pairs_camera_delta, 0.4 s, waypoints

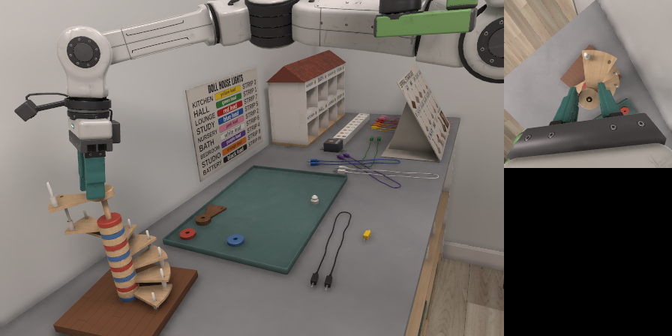R -276 33 639, -7 96 26, -57 -26 78, 38. Base. Camera 509, -10 -92 -38

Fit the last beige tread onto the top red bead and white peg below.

position x=+1 y=+13 z=+6 rotation rx=+0.0 ry=+0.0 rz=+0.2 grip=-8 | base forward=+0 left=+0 turn_left=+0.0
